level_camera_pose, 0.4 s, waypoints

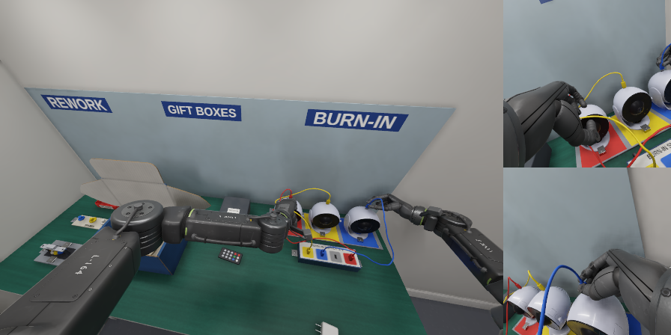R 448 506 405, -91 39 16, 15 -5 99, 0, tips 12 32 104, 20 44 106, 4 45 105, -8 35 48, -18 34 43. L 151 486 345, 46 85 24, -14 34 -93, 15, tips 14 -20 91, 14 -59 91, 5 -37 63, -8 -34 56, -18 -33 50. Base. Camera 1460, 0 63 78, 100 0 0
R612627351409539516515495599000t500500500i500500500m500500500r500500500l500500500 L538621336546585524486534407015t500500500i500500500m500500500r500500500l500500500 B500500500

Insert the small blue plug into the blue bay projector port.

R612628351410539520520495598000t510547459i491471481m498474481r500501500l500501500 L538621336546585524486534407016t500501500r500500499
